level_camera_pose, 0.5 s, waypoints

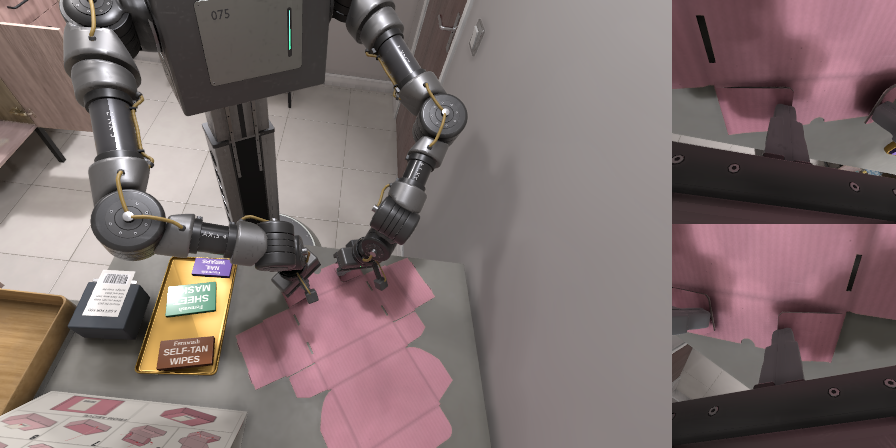R -5 834 398, 20 97 13, -67 24 -70, 0. L 94 849 451, -34 94 10, -90 -29 -31, 0. Base. Camera 874, 7 81 58, 100 -9 0
R499709350520597513433524430000 L524712363466594510410471469000 B500500500

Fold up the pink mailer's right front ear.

R494700346521597514433524430000 L530699365467594510410471468000
